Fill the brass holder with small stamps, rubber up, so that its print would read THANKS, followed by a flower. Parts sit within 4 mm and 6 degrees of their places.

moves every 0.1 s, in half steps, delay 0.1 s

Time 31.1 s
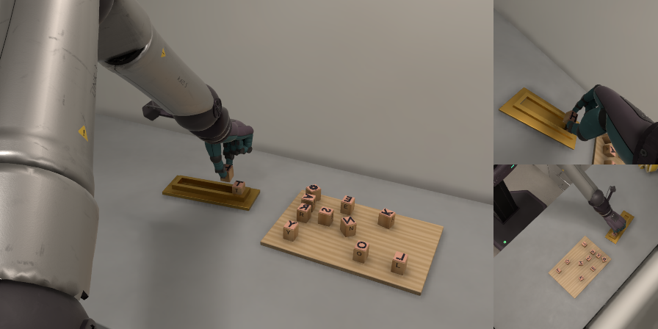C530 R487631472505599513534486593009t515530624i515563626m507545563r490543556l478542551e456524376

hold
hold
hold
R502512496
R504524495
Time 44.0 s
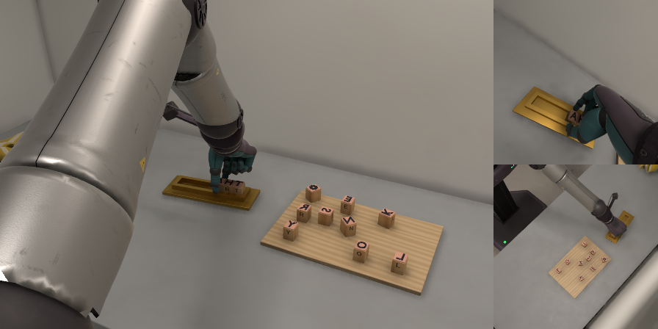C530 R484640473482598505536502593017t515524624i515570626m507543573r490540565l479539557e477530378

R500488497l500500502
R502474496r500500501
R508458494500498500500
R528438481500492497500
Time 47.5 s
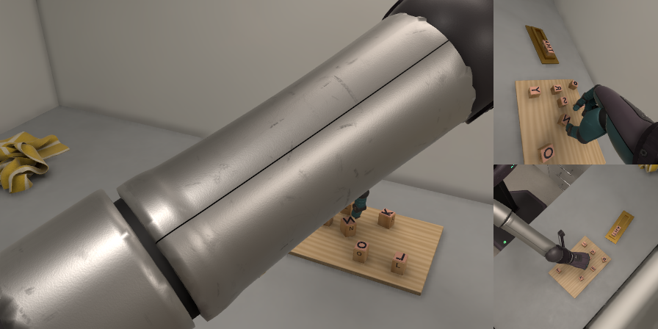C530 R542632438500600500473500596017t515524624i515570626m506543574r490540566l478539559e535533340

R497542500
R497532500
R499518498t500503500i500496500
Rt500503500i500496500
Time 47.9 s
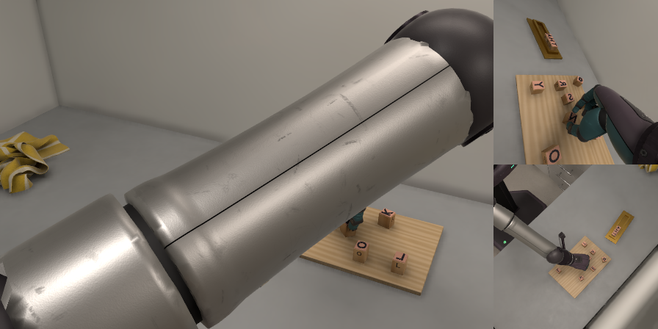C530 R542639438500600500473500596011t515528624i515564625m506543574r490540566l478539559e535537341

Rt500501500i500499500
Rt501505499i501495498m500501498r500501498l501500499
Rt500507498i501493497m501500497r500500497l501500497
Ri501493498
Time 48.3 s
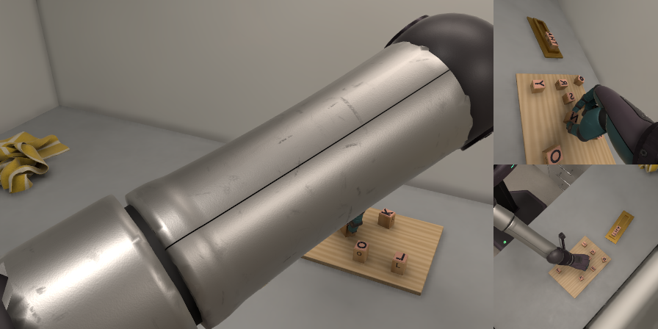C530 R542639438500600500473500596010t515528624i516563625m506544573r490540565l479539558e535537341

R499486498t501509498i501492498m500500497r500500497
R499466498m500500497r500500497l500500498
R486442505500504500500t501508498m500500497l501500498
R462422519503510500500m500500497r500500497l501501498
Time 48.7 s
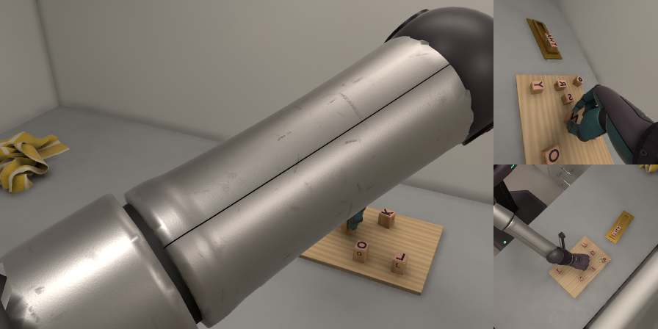C530 R542635438500600500473500596009t515529624i516563625m507544569r490540561l479540555e535534341

R429420539504518502500m500500497r500500497l500501498
R398432558507528502500
R375452571507534502500m500500497r500501497l500500498
R363470578508538501500
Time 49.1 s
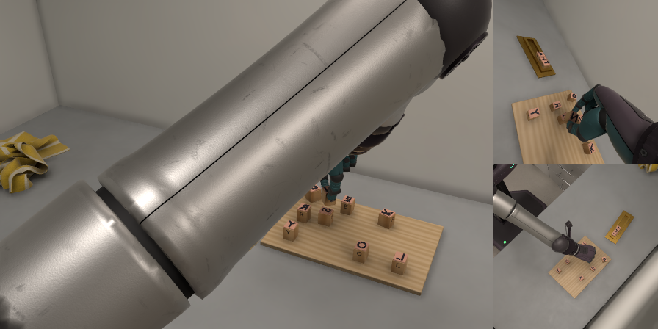C530 R528624446499600503486497599009t515529624i516563625m507544566r490540558l479541553e524521347

R360482580509538498500m500500497l500501498
R360492580509540498500
R360500580509540498500m500501498r499501499
R360510580509540498500
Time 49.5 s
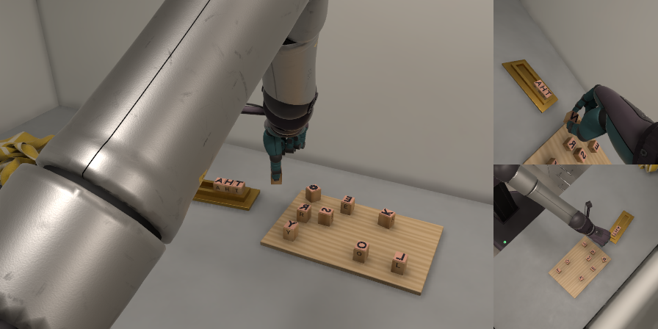C530 R505623459500600507508493599009t515529624i516563625m507544563r490541557l478541551e497514363

R367520577510538497500
R380528570510534497500r500502499
R401530559509528495500
R425528543506520498500
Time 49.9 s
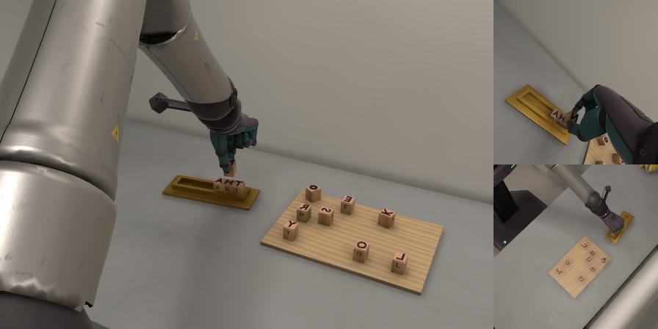C530 R485627471503599512528488595010t515529624i516563625m507545562r490543556l478542551e462520374

R448524527503514498500
R469516516
R482510506502504499500
R494504502502502499500
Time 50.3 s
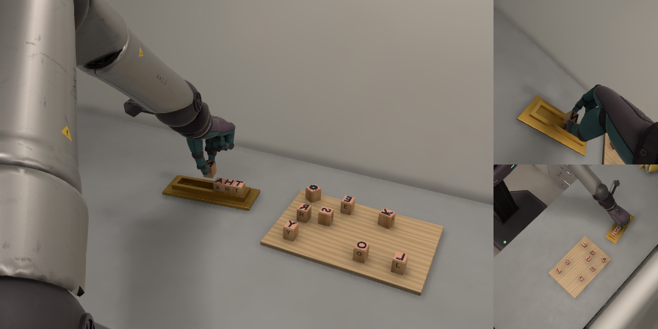C530 R478630475504599513533487593010t515529624i516563625m507545562r490543556l478542551e449527376

hold
hold
R500498497
hold
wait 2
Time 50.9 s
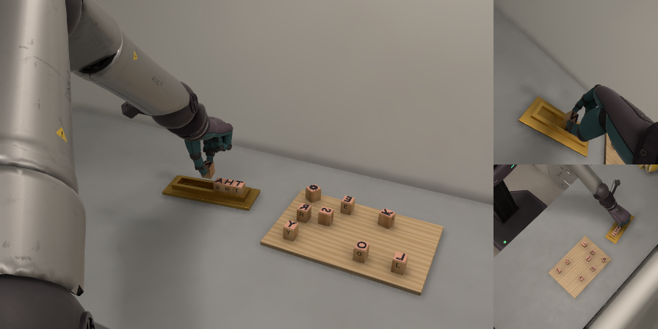C530 R477631475505599513534486593010t515529624i516563625m507545562r490543556l478542551e447528376

hold
hold
R504498495
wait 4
R503512498
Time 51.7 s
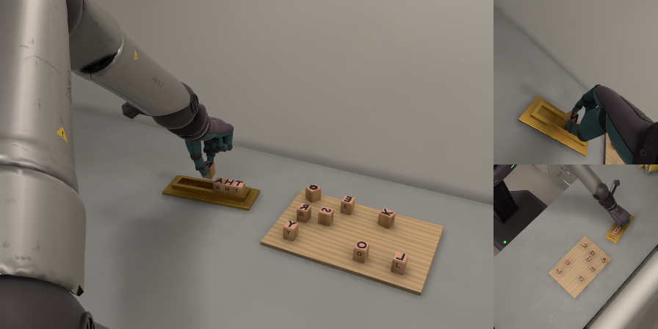C530 R478631475505599513534486593010t515529624i516563625m507545562r490543556l478542551e448527376

R505524496498502501500
R505532496
R505530496
R501520494
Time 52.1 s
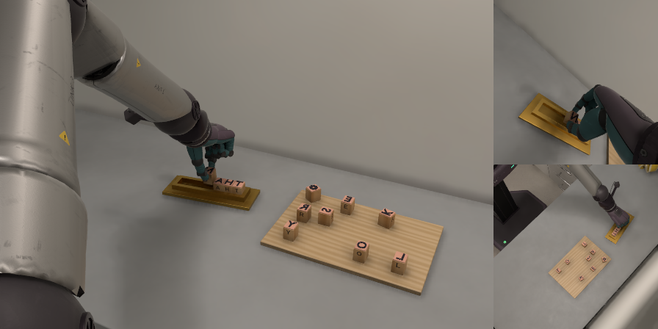C530 R478635475505599512534487593010t515529624i516563625m507545562r490543556l478542551e448531377

R498512491497500500500
R499510496489500499500
R501508502479500496500
R505510506475500497500
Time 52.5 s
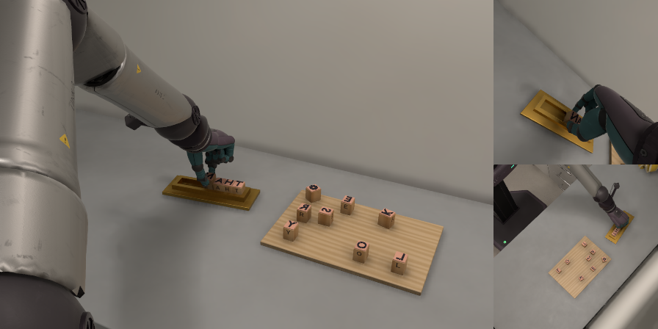C530 R478637475505600507535491593010t515529624i516563625m507545562r490543556l478542551e447533378

R506508505477500500500
R508506501486500505500
R508502497496500511500
R505500496
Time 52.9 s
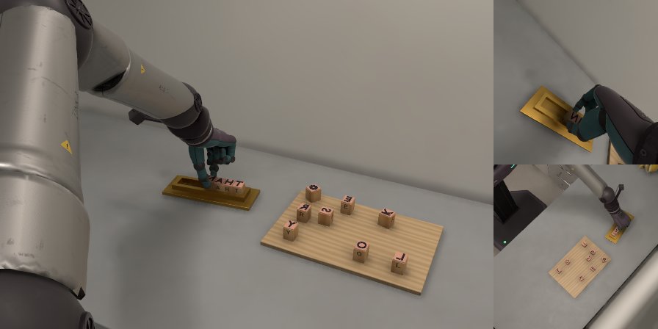C530 R479639475504600498534501594010t516529624i516563625m507545562r490543556l478542551e449536379

hold
hold
hold
Rt500506499i501494499
R503500498t500502500i500498500
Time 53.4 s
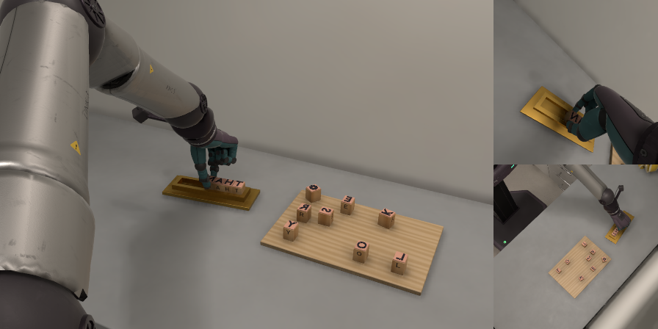C530 R479639475501600498534501594010t516529624i516563625m507545562r490543556l478542551e451536379

Rt500499500i500501500
Rt500497500i500503500
Rt500496500i500504500
Ri500503500
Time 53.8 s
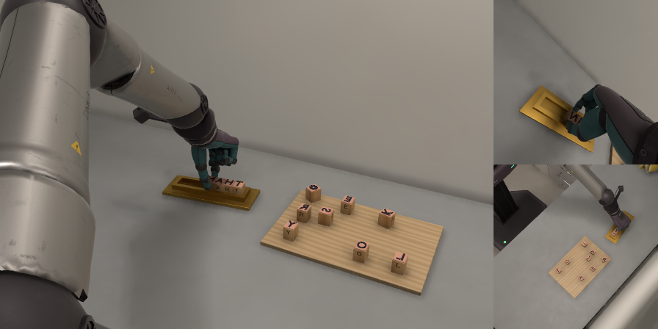C530 R479639475501600498534501594013t516527624i516565625m507545562r490543556l478542551e451536379

Rt500498500i500503500m500499503r500498502l500499502
Rm500499506r500499504l501497503
Rt499499500m500500507r500498507l500498505
Ri499501500m500500506l500499503
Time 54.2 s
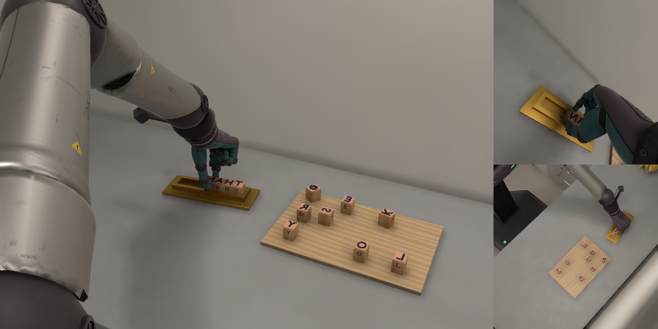C530 R479639475501600498534501594016t516525624i516569625m507544566r490542558l479540553e451536379

Rm500500506r500500504l500500502
Rm500499504r500500502l501500502
R500496497m499500502r500500502
R500494497m499500501
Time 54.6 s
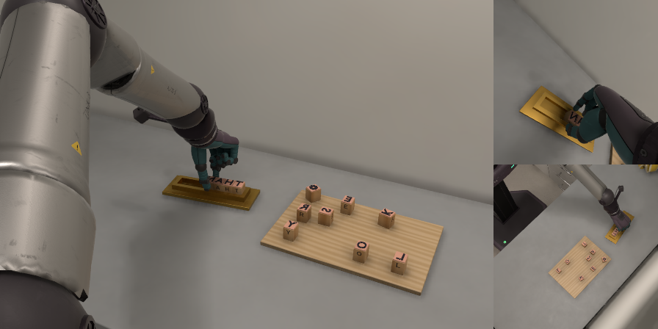C530 R479639475501600498534501594017t515524624i515569625m507543573r490541564l479539557e451536379

R500490497r500500502l500500502
R504474495501502502500m500500501r500499501
R511454491501508502500r500499501
R534438482504524505500l500500501e479466486
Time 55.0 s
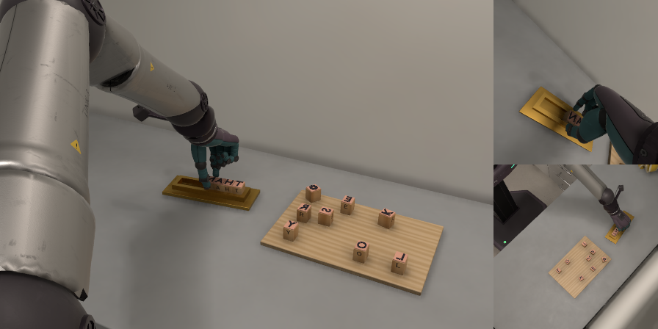C530 R480636475501600498536501593017t515524624i515569625m506543574r490540566l479539559e451533379

R562434470505544506500
R591442455509564511500
R608452447510576513500
R619464441513582513500
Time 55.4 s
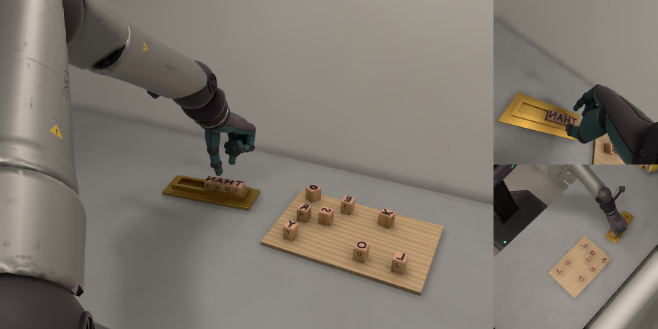C530 R492627469496600503562500579017t515524624i515570625m506543574r490540566l478539560e446529376

R620474440513584510500
R621484437515586509500
R619488438515586506500
R619492438516586505500
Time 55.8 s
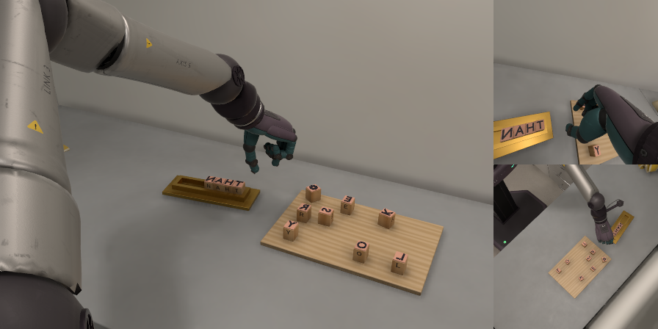C530 R511623461493599513591501541017t515524624i515570625m506543574r490540566l478539560e443532376

R618496440517586502500
R618500440518586501500
R616504438517586499500
R618510440518586497500
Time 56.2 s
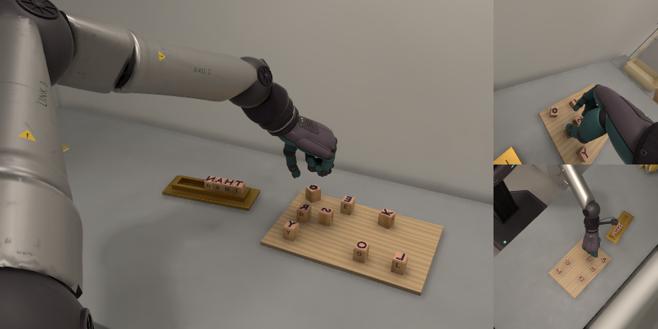C530 R531623452501597524600500494017t515524624i515570625m506543574r490540566l478539560e443542379

R613516441516586495500
R605520447515580493500
R593520451512570493500e562576515
R575518460510556493500
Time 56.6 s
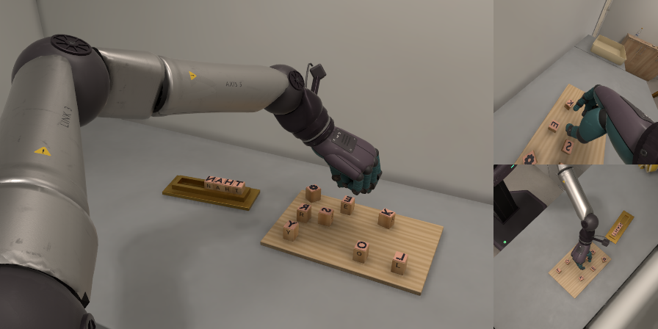C530 R549626443517594529587500450017t515524624i515570625m506543574r490540566l478539560e452554383

R555516470506542495500
R535510480505526496500
R521506489503516498500
hold
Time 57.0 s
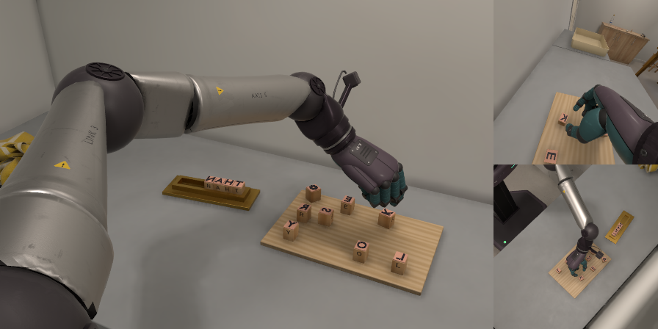C530 R557628440524593528575500434017t515524624i515570625m506543574r490540566l478539560e458560383

hold
R502498496
hold
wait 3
R508508504
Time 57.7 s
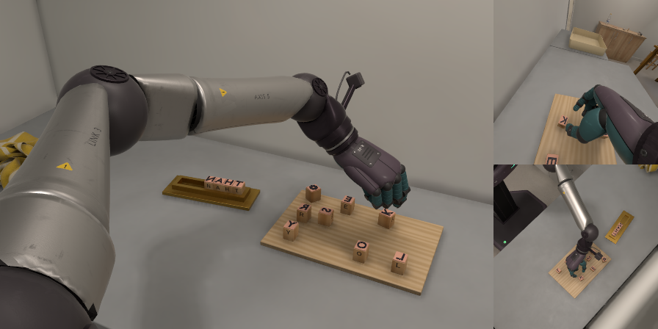C530 R557628439525593528574500433017t515524624i515570625m506543574r490540566l478539560e458560383

R513516510
R518526514
R517528512
R513532507
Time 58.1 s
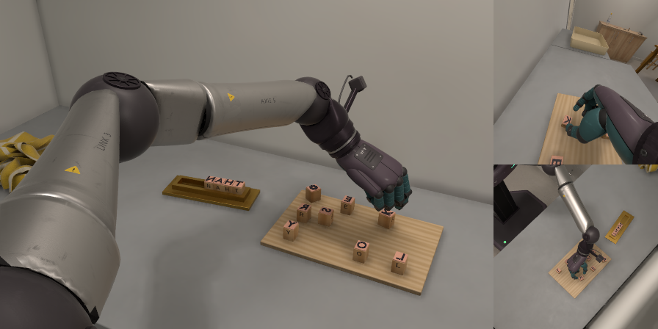C530 R560632442525593527574499433017t515524624i515570625m506543574r490540566l478539560e463563383

R506534505
R503534500501500502500
R500528500t500505500i500495500
R500518497
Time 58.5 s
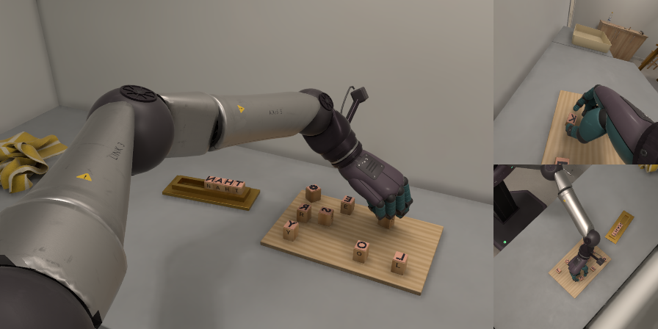C530 R560637443525593528574500433016t515525624i515569626m506543574r490540566l478539560e466567383

R502512496i500494500
Rt500504500i501494500
Rt500504500i501494500
Rt500502499i500497499
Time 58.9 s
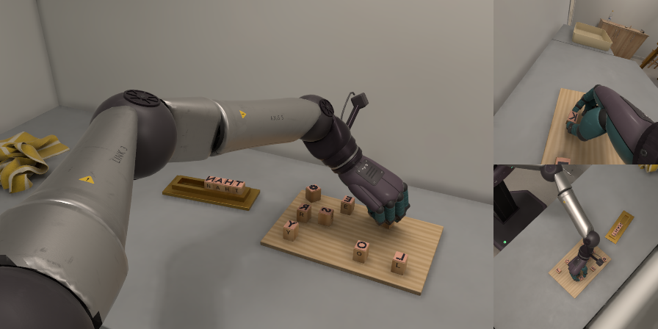C530 R560639443525593528574500433010t515528625i515564626m506543574r490540566l478539560e466568383

Rt500506498i500493498m500500498r500500498l500500498
Rt501509497i501492497m500500497r500500497l501500497
hold
R500488497t501509498i502491498m500500497r500500497l501501497
R500470497i501491498m500500497r500500497
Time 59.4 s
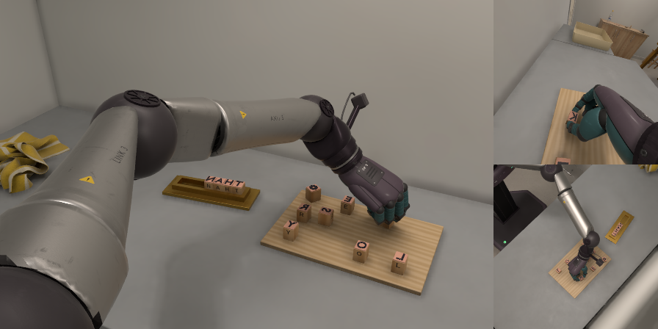C530 R560639443525593528574500433009t515529624i516563625m506543571r490540563l479539556e466568383

R488446501500492500500m500500497l501500498
R469428509499480498500m500500497r500500497l500500498
R440426521498462497500
R413438532498444497500m500500497r500501497l500500498e398438493
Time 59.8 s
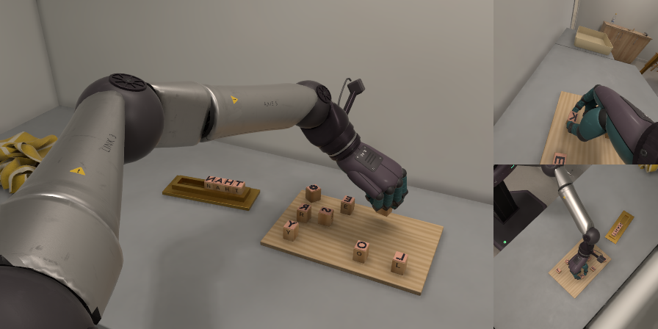C530 R556629444523593530580499440009t515529624i515563626m506544567r490540559l479540554e459560383

R394456539498430494500
R386468542498424494500m500500497l500501498
R383478545500422493500r499501498
R383484545500422493500
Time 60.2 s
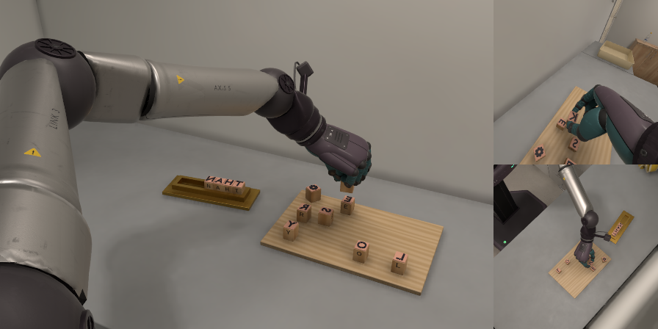C530 R538623451512593535597496477009t515529624i515563626m506544564r490541557l479540552e442549380

R383490545501422494500m500501499r499501499l500501499
R383494545501420494500
R384496546501420494500m500501499r500502499
R383498548501420494500
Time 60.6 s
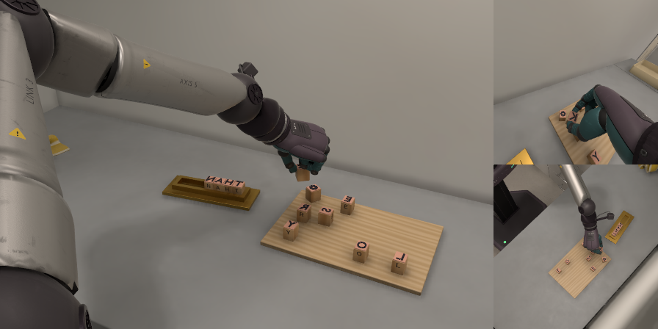C530 R518622459498593538597493522009t515529624i515563626m506545563r490542556l478541551e440533376

R383500548502420496500
R381504549502420496500
R381508549505420496500
R382516550505420496500
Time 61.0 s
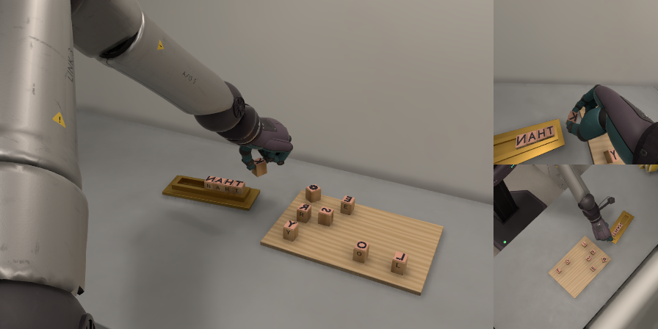C530 R498624467485593534578491562010t515529624i515563626m506545563r490543556l478541551e456519373

R388520548506424498500
R400526544506430498500
R418524538507442500500
R439522529506456501500
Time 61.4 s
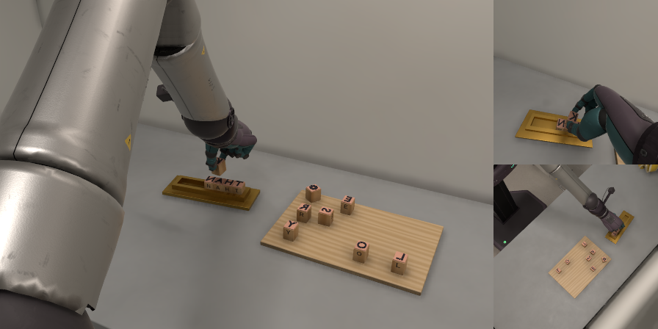C530 R480628474474593528547487587010t515529624i515563626m506545563r490543556l478541551e478521373

R461516518504470502500
R477512510501482502500
hold
hold
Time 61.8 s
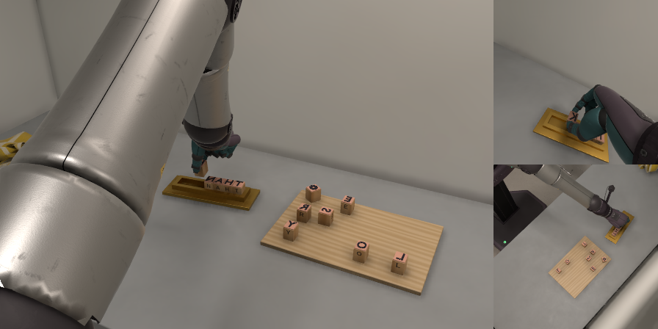C530 R474631477470592525535486593010t515529624i515563626m506545563r490543556l478541551e487526374

R500500497501498502500
R500500497
hold
hold
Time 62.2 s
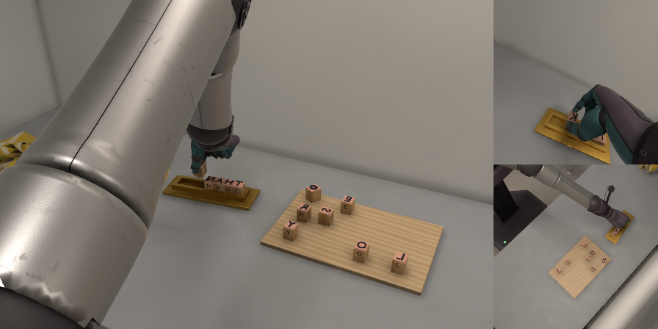C530 R474631477470592525534486593010t515529624i515563626m506545563r490543556l478541551e488527374

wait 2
R500512497
R500524497502500499500
R500532497
R500530497
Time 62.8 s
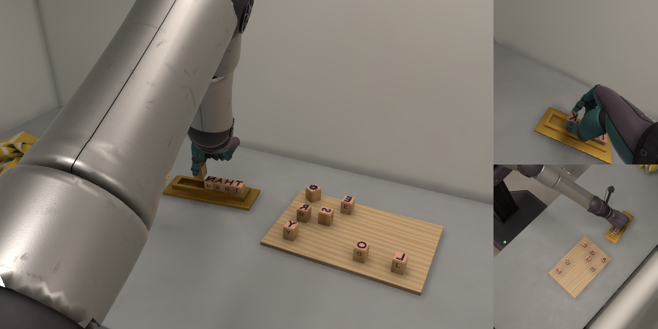C530 R474633477470592525534485593010t515529624i515563626m506545563r490543556l478541551e488529374

R500522493
R498512491500500500500
R501508494490500497500
R503508500479500496500
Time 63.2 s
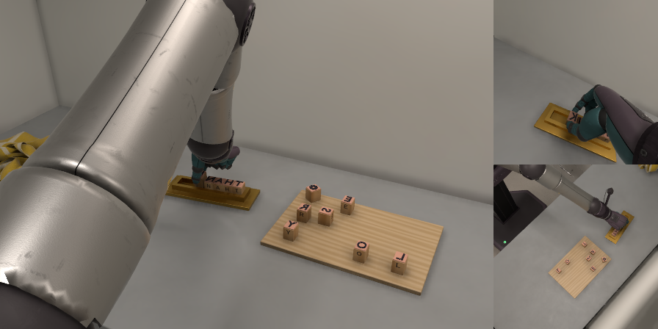C530 R474637476470592526534485593010t515529624i515563626m506545563r490543556l478541551e488531375

R505508506475502497500
R505506506477502500500
R506506501486500505500
R507502500496500511500
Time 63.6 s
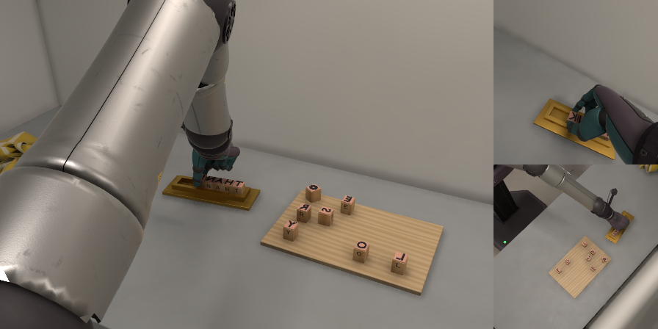C530 R474639477471595514534497594009t515529624i515563626m506545563r490543556l478541551e484532377

hold
R503500498
hold
hold
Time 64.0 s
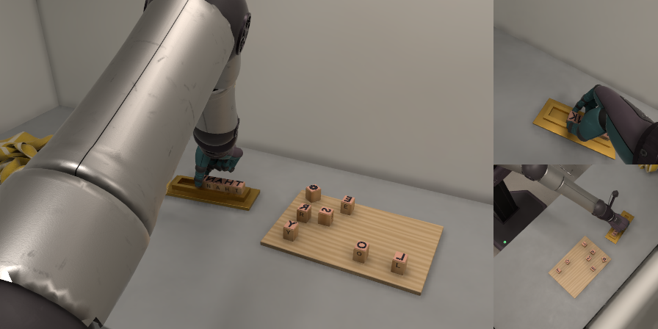C530 R475639477467594513534499594010t516529624i515563626m506545563r490543556l478541551e488534376

Rt500506499i501493498
Rt500502500i500498500
R500502497t500499500i500501500
Rt500497500i500503500
Rt500495500i500505500
hold
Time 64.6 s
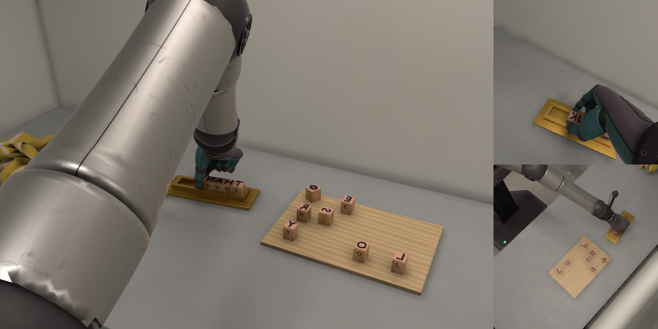C530 R475640477467594513534499594013t515527624i515565626m506545563r490543556l478541551e488534376

Rt500499500i500504500m500500502r500499502l500499501
Rm500500506r500496503l501498505
Rr500499505l500499504
Rm500500506r500499504l501498504
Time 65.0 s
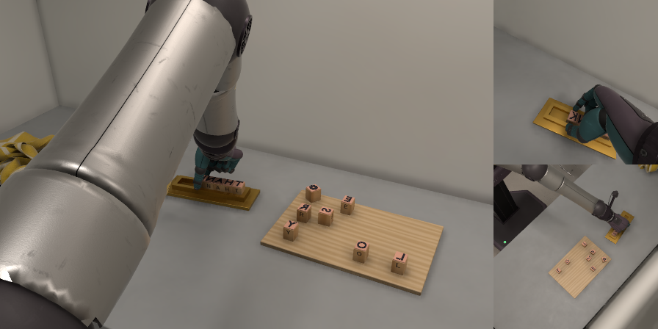C530 R475640477467594513534499594017t515525624i515569626m506545565r490542557l478540552e488534376

Ri500499500m500501503r500500506l500499505
R502496499m500500502r500499505
Rm500500502r500500504l500501503
R500494497r500500502l501500501
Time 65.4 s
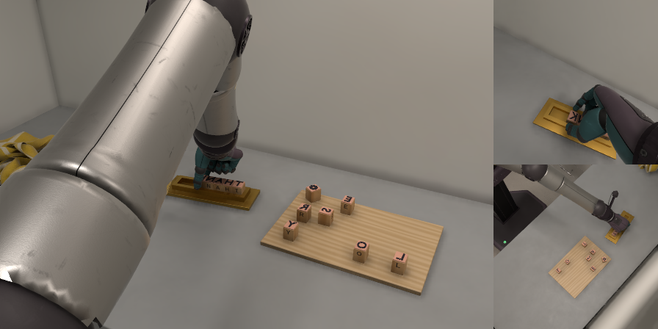C530 R475640477467594513534499594017t516525624i515569626m507545571r490540564l478539559e488534376

R502488496m500500502
R502474496
R508458494500496497500m500500502
R525440483498482494500
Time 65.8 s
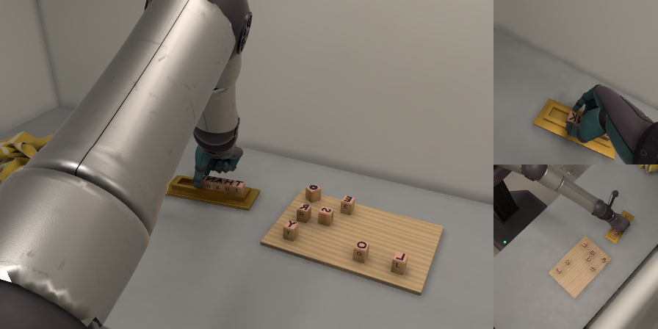C530 R475638477467594513534499594017t516525624i515569626m507544573r490540566l479539559e488532376

R548430471496464488500m500499501
R571434458495448481500
R587444448496436475500
R594460442498430471500
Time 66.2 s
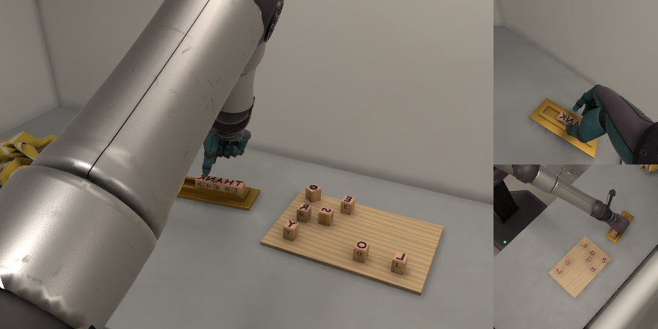C530 R483628472473596505515499599016t516525624i515569626m507544574r490540566l479539559e502528368

R598472440501428472500
R599484439504426472500
R599490439506426472500
R600496436509426473500
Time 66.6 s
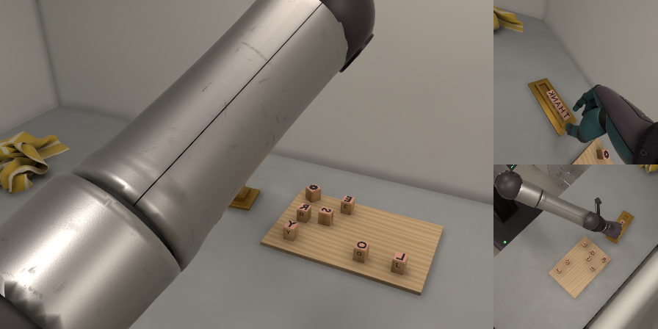C530 R497624464486599498480499598016t516525624i515569626m507544574r490540566l479539559e516531361

R598500434510426474500
R598508434514426476500
R597512436516428478500
R590518440518432481500
